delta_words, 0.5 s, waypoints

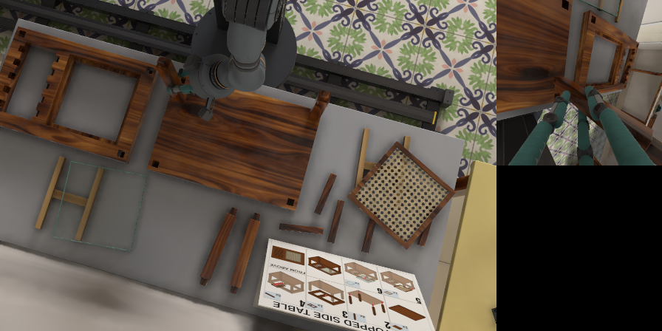R -184 1179 393, -61 78 14, -67 -41 -62, 35. Base. Camera 1350, 0 99 15, 100 0 0

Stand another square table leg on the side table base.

R right 6 down 16 away 58 tipaway 8 ccw 6 tipleft 5 close 35
